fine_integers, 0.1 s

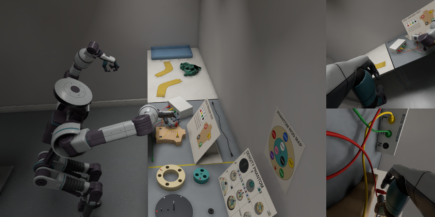R 851 -36 70, 43 -83 -36, 90 43 7, 11, tips 24 36 133, 26 79 135, 9 55 84. L 429 495 335, 0 0 -100, -100 -1 0, 9, tips 24 -37 133, 26 -79 135, 8 -54 93. Base. Camera 418 -1527 1357, 17 79 -59, 97 -24 -3
85105,-3648,7005,11014,16636,-6707,1138,2408,3565,13279,2600,7943,13522,897,5544,8405,42912,49531,33455,-22250,22119,-21,882,2445,-3742,13274,2618,-7929,13508,801,-5399,9295,0,0,0

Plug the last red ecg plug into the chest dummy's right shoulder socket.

85262,-3819,7117,11096,16446,-6498,1085,2412,3647,13278,2581,8010,13491,897,5544,9105,42923,49557,33432,-22247,22113,-19,882,2445,-3742,13274,2618,-7929,13508,801,-5399,9295,-9,-1,0
